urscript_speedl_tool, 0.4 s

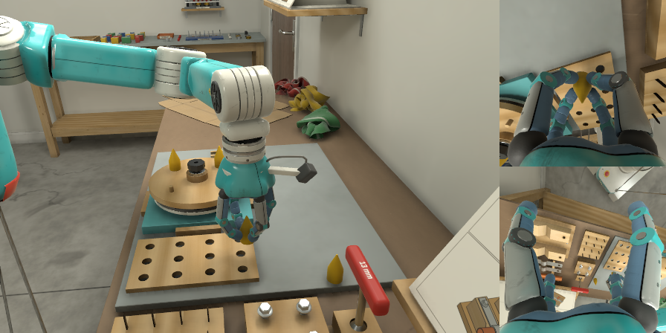R -270 104 202, 0 100 0, 40 0 92, 126, tips 0 -73 123, 72 0 123, 0 72 123, -72 0 123. L -11 351 487, 1 100 0, 53 0 -85, 19, tips 0 16 123, 16 0 123, 0 -16 123, -16 0 123. Base. Camera 425, -1 45 89, 100 2 0

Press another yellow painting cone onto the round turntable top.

speedl(in_tool([0.000, 0.000, 0.000, 0.00, 0.00, 0.00]), a=5) # right
rq_move(0) # right
set_thumb([0.000, 0.000, 0.000]) # right
set_index([0.000, 0.000, 0.000]) # right
set_middle([0.000, 0.000, 0.000]) # right
set_ring([0.000, 0.000, 0.000]) # right
speedl(in_tool([-0.056, -0.209, -0.068, 0.00, -0.01, 0.16]), a=5) # left
rq_move(248) # left
set_thumb([0.000, 0.002, 0.000]) # left
set_index([0.002, 0.000, 0.001]) # left
set_middle([0.000, -0.004, 0.003]) # left
set_ring([-0.003, 0.000, 0.001]) # left
set_base([0.000, 0.000, 0.000])
